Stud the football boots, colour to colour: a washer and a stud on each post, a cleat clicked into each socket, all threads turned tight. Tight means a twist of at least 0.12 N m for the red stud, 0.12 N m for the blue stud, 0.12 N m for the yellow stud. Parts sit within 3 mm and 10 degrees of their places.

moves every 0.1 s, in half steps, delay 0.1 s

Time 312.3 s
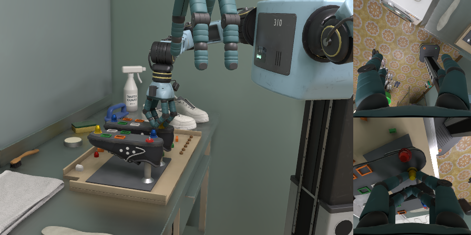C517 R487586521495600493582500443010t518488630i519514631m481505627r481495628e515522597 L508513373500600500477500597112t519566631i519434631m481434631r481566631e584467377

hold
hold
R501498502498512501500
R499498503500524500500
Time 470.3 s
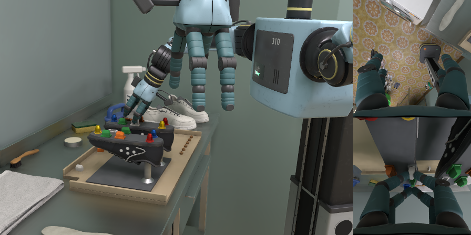C517 R465583530452587511477500403004t519489630i519510630m481505628r481495628e513526597 L508526372500600500477500597112t519566631i519434631m481434631r481566631e584479376

R502494503
R502490503
R504486502
R504484502
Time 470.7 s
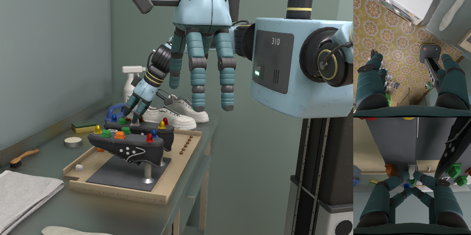C517 R465582530452587512477500403004t519489630i519510630m481505628r481495628e513525597 L508526372500600500477500597112t519566631i519434631m481434631r481566631e584479376

R503486501
hold
hold
hold
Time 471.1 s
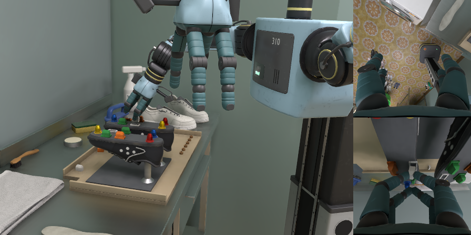C517 R465580530452587511477500403004t519489630i519510630m481505628r481495628e513525597 L508526373500600500477500597112t519566631i519434631m481434631r481566631e584479376

hold
R503504501
R503508501
R503512501
R501512502
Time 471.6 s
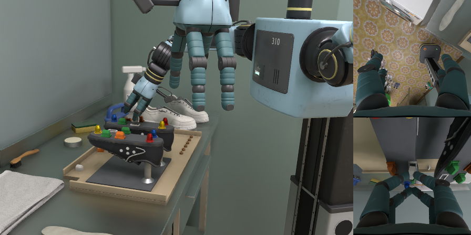C517 R465581530452587511477500403004t519489630i519510630m481505628r481495628e513525597 L508526373500600500477500597112t519566631i519434631m481434631r481566631e584479376

R501510502
R501510502
hold
hold
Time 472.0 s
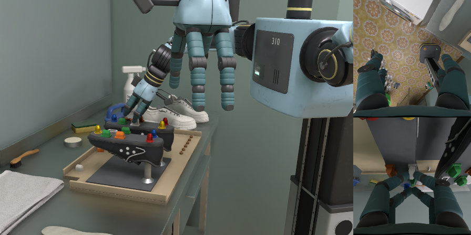C517 R465583530452587511477500403004t519489630i519510630m481505628r481495628e513526597 L508526372500600500477500597112t519566631i519434631m481434631r481566631e584479376

hold
R501498502
R501494502
R503490501
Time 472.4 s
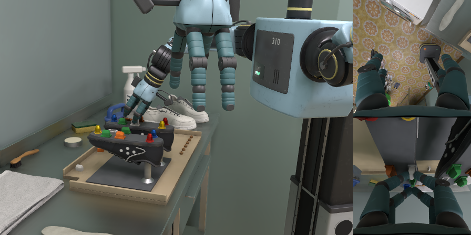C517 R465583530452587511477500403004t518489630i519510630m481505628r481495628e513526597 L508526372500600500477500597112t519566631i519434631m481434631r481566631e584479376

R504486502
R504484502
R503486501
hold
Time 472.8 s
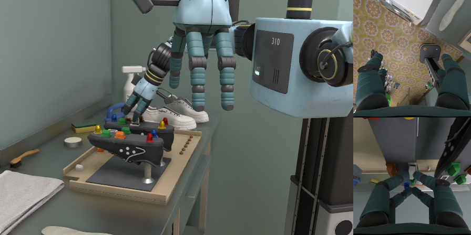C517 R465581530452587512477500403004t519489630i519510630m481505628r481495628e513525597 L508526373500600500477500597112t519566631i519434631m481434631r481566631e584479376

hold
R501498502
hold
hold
hold
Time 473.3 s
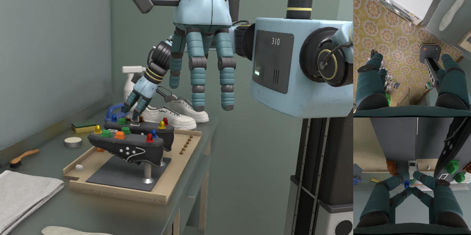C517 R465580530452587511477500403004t519489630i519510630m481505628r481495628e513525597 L508526373500600500477500597112t519566631i519434631m481434631r481566631e584479376

R503504501
R503510501
R501512502
R501512502
R501510502
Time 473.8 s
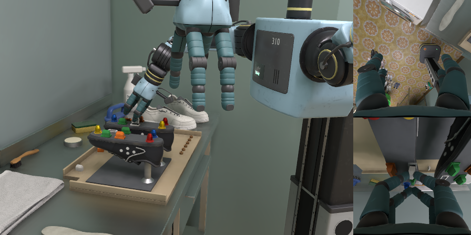C517 R465582530452587512477500403004t519489630i519510630m481505628r481495628e513525597 L508526373500600500477500597112t519566631i519434631m481434631r481566631e584479376

R504510502
hold
hold
hold
